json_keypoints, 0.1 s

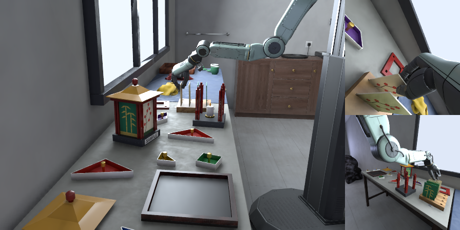R 658 -291 139, -11 -42 -90, 97 -26 0, 1, tips 20 47 149, 31 66 151, 8 67 150, -13 48 80. Base. Camera 943 1405 515, -13 -94 -30, -99 14 0
{"arm": {"points": [671.2, -241.2, 247.3, 647.5, -288.6, 139.2, 667.6, -294.0, 139.1], "thumb": [19.5, 46.6, 149.3], "index": [31.0, 66.0, 150.5], "middle": [8.2, 67.2, 149.7], "ring": [-13.3, 48.4, 80.2]}, "base": [0.0, 0.0, 0.000]}

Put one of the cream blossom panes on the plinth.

{"arm": {"points": [671.3, -241.3, 255.2, 647.9, -288.8, 147.0, 667.2, -294.0, 147.0], "thumb": [19.5, 46.6, 148.3], "index": [31.0, 65.0, 149.5], "middle": [8.2, 62.2, 149.7], "ring": [-13.3, 47.7, 79.6]}, "base": [-0.1, 0.0, 0.000]}
